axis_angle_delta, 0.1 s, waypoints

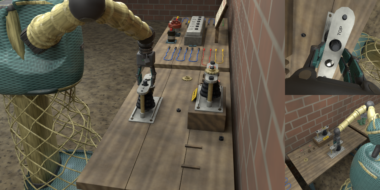R 549 -165 159, 0 0 -100, -99 15 0, 52. Base. Camera 663 -1577 784, -8 89 -44, 100 8 -3

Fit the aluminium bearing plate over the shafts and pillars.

position: -0.1 0.0 -0.4; rotation: 0.44 0.21 -0.87 0.1; gripper: 3.6
base: 0.0 0.0 0.0
